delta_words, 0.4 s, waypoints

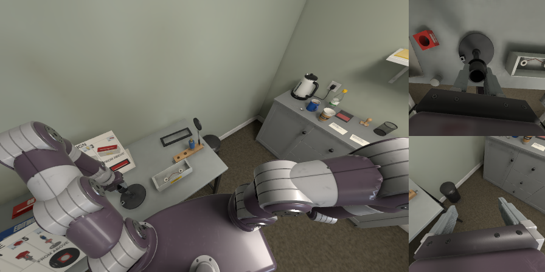R 391 607 243, 19 64 74, 98 -10 -16, 94. L -446 740 231, 0 100 1, 88 0 48, 35. Base. Camera 919, 0 79 61, 100 0 0

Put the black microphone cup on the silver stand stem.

R right 0 L left 2 down 1 near 1 close 35 B500500500
